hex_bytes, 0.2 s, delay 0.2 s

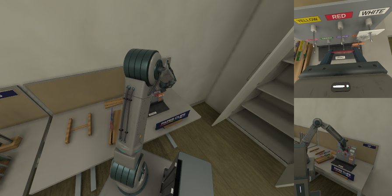R 87 511 646, -24 82 52, 91 1 41, 64. Base. Head -69 43. Camera 787, 0 68 73, 100 0 0

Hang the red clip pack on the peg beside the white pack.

8588037DE800800800709800800800800800
